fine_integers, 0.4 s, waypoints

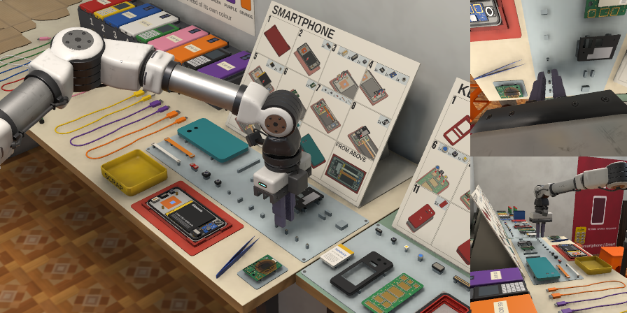R 737 -284 38, 1 -2 -100, 99 -11 1, 14. Camera -232 -897 949, 67 49 -56, 57 -82 -5
73678,-28442,3775,23336,20808,-97,1370

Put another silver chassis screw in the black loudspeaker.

73806,-28540,2670,23009,21081,-25,1370
